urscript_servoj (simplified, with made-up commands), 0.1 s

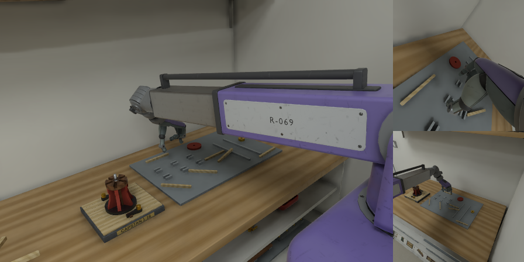R joints -6 84 231 -37 -83 90, 789 -34 76, -1 0 -100, 18 -98 0, 43, tips 14 5 121, 15 90 121, 6 36 87, -9 31 79, -18 32 70. Torso joints 698. Base. Camera -27 439 498, 76 -54 -37, -60 -79 -7
servoj([-0.1005, 1.4715, 0.231, -0.6450, -1.4472, 1.5651])
rq_move(138)
set_thumb([0.014, 0.005, 0.121])
set_index([0.015, 0.090, 0.121])
set_middle([0.006, 0.036, 0.087])
set_ring([-0.009, 0.031, 0.079])
set_little([-0.018, 0.032, 0.070])
set_torso([0.698])
set_base([0.000, 0.000, 0.0000])

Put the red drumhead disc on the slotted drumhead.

servoj([-0.0190, 1.4498, 0.258, -0.6504, -1.4225, 1.5806])
set_thumb([0.015, 0.005, 0.121])
set_ring([-0.009, 0.031, 0.078])
set_little([-0.018, 0.032, 0.071])
